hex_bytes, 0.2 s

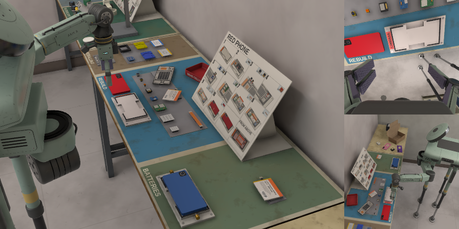R -263 765 1406, 0 100 0, 18 0 -98, 120. Base. Camera 889, -2 56 83, 100 3 0

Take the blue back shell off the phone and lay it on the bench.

82F8B78018007FE771001800800800
